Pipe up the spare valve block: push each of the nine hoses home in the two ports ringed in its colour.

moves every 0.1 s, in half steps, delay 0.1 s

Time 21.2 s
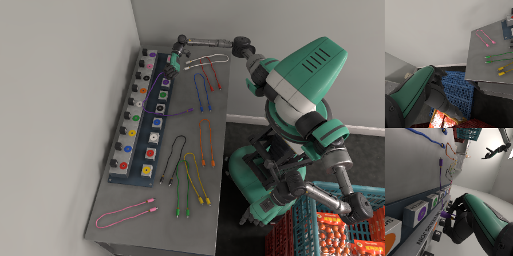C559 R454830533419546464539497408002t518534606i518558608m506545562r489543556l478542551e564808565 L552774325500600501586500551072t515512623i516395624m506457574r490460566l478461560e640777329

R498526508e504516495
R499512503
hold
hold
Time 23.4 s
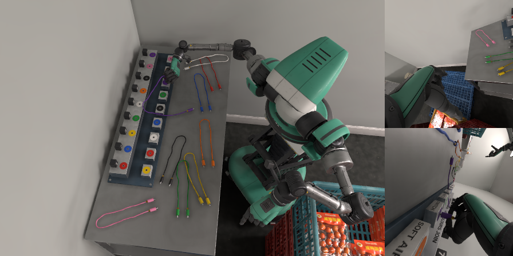C559 R453838534418545464538496408002t515535606i518558608m506545562r489543556l478542551e563811564 L552774324500600501586500551072t515512623i516395624m506457574r490460566l478461560e640776329

hold
hold
hold
hold
R500514504493500495500
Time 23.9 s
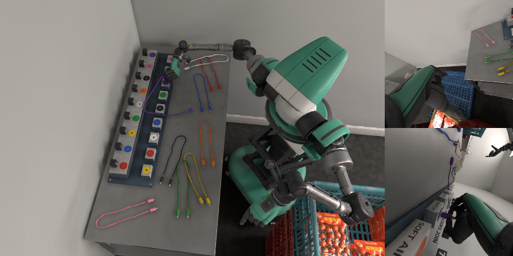C559 R453838534418545464538496408002t515535606i518558608m506545562r489543556l478542551e563811564 L552774324500600501586500551072t515512623i516395624m506457574r490460566l478461560e640776329

R498520505486500492500
R497526504484500493500
R499532503487500493500
R499532503490500494500t507526481i507474479
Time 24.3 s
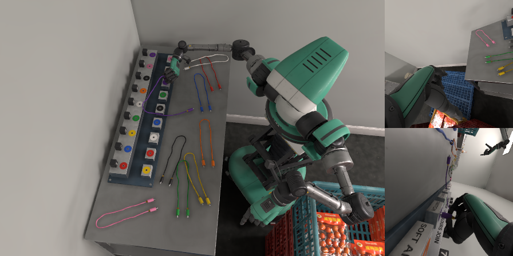C559 R453839534420544460538486409001t514536606i518559608m506545562r489543556l478542551e561812563 L552774324499600501586500551072t515512623i516395624m506457574r490460566l478461560e640776329

R499536503492500493500
R497534504494500494500
R497532504494500494500e496496500
R497530504494500494500
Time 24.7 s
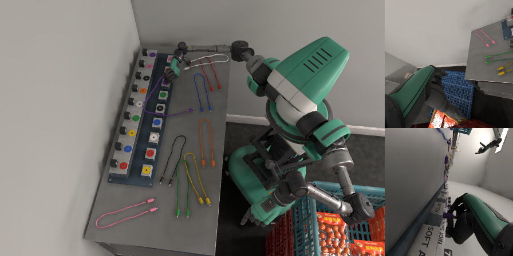C559 R453840534421543457538480410000t512537604i518559608m506545562r489543556l478542551e559811563 L553774324499600501586500551072t515512623i516395624m506457574r490460566l478461560e640777329

R499528503
R500518500509500500500
R503506501519500505500
R504498500519500505500
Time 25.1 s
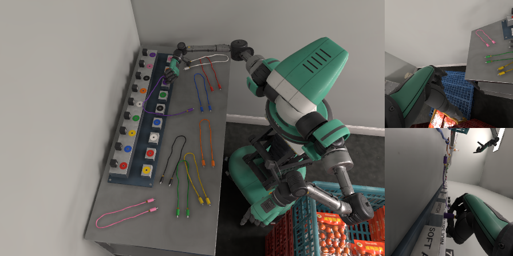C559 R453840534420545459538484409000t513537605i518559607m506545562r489543556l478542551e560810564 L552774324500600501586500551072t515512623i516395624m506457574r490460566l478461560e640777329

R504492500512500505500
hold
hold
hold
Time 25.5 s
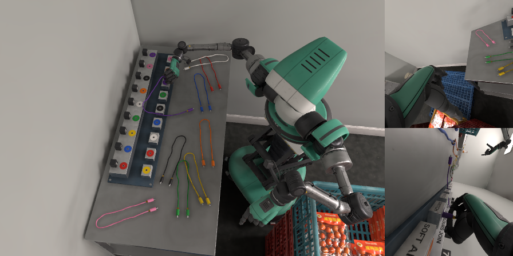C559 R453840534419545462538490408001t515536606i518559607m506545562r489543556l478542551e562809564 L552774325500600501586500551072t515512623i516395624m506457574r490460566l478461560e640777329

R503498501
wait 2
R503498501
Rt504517490i504482490
R505496502t501503499i501496499
Rt500499500i500501500
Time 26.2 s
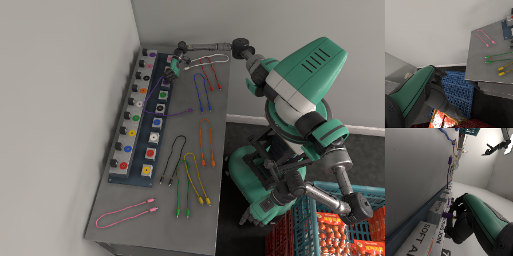C559 R453839534419545462538490408002t515535606i518559608m506545562r489543556l478542551e562809564 L552774325500600501586500551072t515512623i516395624m506457574r490460566l478461560e640777329

Rt500499499
Rt500499499i500502499
Rt500498499i500502499
Rt501494500i499505499m500499503r500498502l500499502
Rt502494501i499505500m500499506r500499504l500499503
Rt502496501i499503500r500498507l501498506
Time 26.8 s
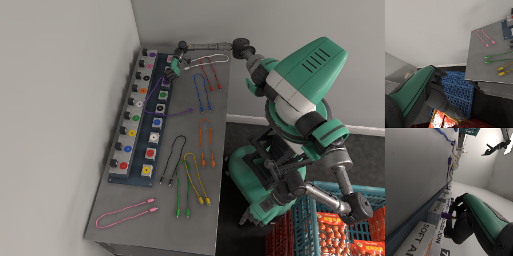C559 R454839535419545462538490408009t515531606i518564607m506544564r490542557l478541552e562809565 L552774325500600501586500551072t515512623i516395624m506457574r490460566l478461560e640777329

Rm500500506l501499504
Rt501500500m500500506r500500504
Rr500500502l500500502
R508494502502500499500m500500503r500500502
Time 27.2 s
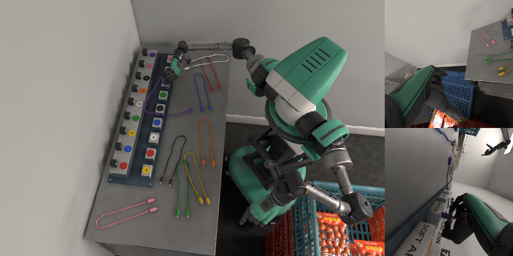C559 R453839534419545462538490408012t517528606i517566607m506544572r490541563l478540556e562809565 L552774325500600501586500551072t515512623i516395624m506457574r490460566l478461560e640777329

R528476505502498495500
R544460501502496487500m500500501r500500502l501500502
R546458493505494477500
R539464483509490467500r500499501
